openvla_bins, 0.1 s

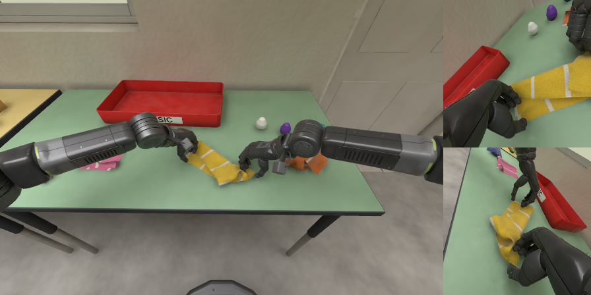R 98 78 598, -5 70 71, -81 -44 38, 31, tips 15 24 124, 21 70 126, 4 70 125, -13 71 122, -28 73 110. L -116 26 650, 5 68 73, -43 67 -60, 31, tips 15 -24 124, 21 -70 125, 4 -70 125, -13 -70 121, -27 -73 109. Base. Head 0 40. Camera 513, 0 -68 -74

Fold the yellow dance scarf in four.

128 129 129 128 128 128 83 128 128 128 128 128 128 128 128 128 128 128 128 128 128 128 128 129 129 128 128 128 81 128 128 128 128 128 128 128 128 128 128 128 128 128 128 128 128 128 128 128 128
